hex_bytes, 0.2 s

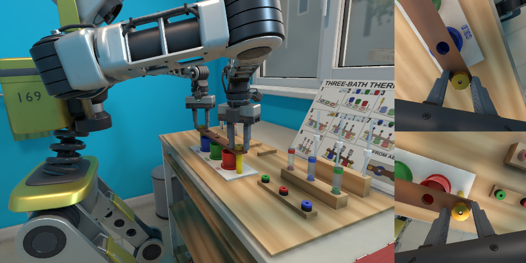R 110 219 626, 0 100 0, 79 0 -61, 37. L 6 221 897, 0 100 0, -94 0 34, 36. Base. Camera 325, -1 26 96, 100 5 0

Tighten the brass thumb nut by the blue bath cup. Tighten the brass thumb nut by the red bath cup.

7FB7FD8038038034E5DDF800800802804803521DC4800800800
